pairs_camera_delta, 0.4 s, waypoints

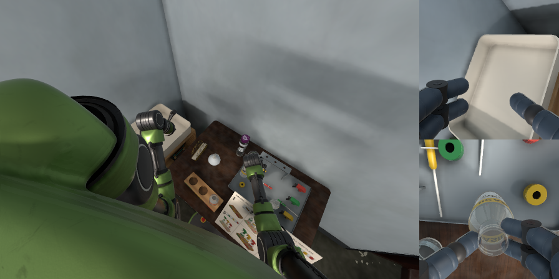R 237 170 964, 0 52 86, -47 76 -46, 19, tips 0 -17 145, 12 20 147, -12 19 147. L -233 -92 794, -31 -29 91, 72 55 42, 40, tips 0 29 145, 12 -28 146, -12 -27 147. Base. Camera 1043, 0 -52 -86

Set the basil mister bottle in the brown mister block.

R: position x=+0 y=-9 z=-15 grip=-16 thumb thumb_x=+0 thumb_y=+15 thumb_z=-6 index index_x=+0 index_y=-14 index_z=-5 middle middle_x=+0 middle_y=-11 middle_z=-4 | L: position x=+0 y=+0 z=+0 grip=+1 thumb thumb_x=+0 thumb_y=+0 thumb_z=+0 index index_x=+0 index_y=+0 index_z=+0 middle middle_x=+0 middle_y=+0 middle_z=-1 | base forward=+0 left=+0 turn_left=+0.0
